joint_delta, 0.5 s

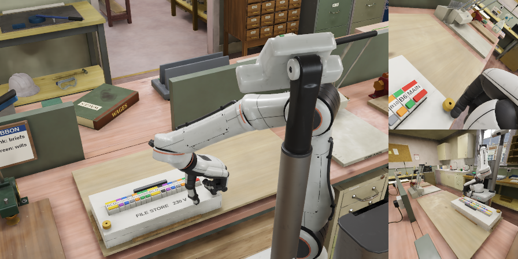R joints -38 -4 129 -61 90 105, 406 100 105, 1 -1 -100, 20 -98 1, 29, tips 21 32 176, 20 103 178, 9 62 105, -14 57 94, -30 56 84. Torso joints 424. Base. Camera -523 566 1009, 77 -36 -53, -44 -90 -3

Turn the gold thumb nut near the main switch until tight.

R534541454497478477498t500500500i501497500m500500500r500499500l500500500 B500500500
